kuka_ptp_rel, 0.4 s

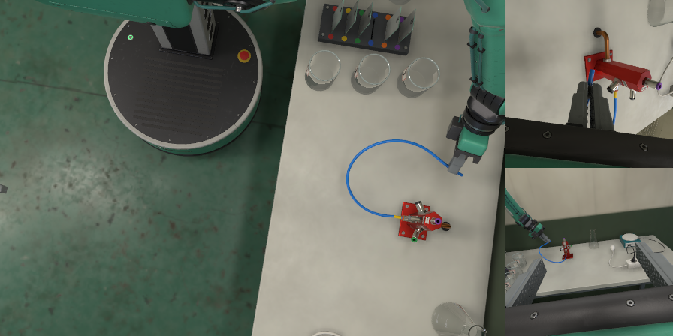R joints 59 29 -26 107 -73 61 -28, 566 -44 455, 8 99 -7, 99 -7 9, 110. L joints -9 136 -71 107 63 34 -56, 309 731 136, 57 3 -82, 80 -25 54, 4. Torso joints 646. Camera 490 330 1169, -10 -1 -99, -17 99 0

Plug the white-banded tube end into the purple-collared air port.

R: PTP_REL {A1 0.13, A2 0.00, A3 0.01, A4 -0.01, A5 0.00, A6 0.02, A7 0.11}
L: PTP_REL {A1 -4.38, A2 2.87, A3 1.27, A4 -1.82, A5 1.63, A6 7.32, A7 18.55}
L: GRIP(0.0)
SET_torso({t1 -1.0})
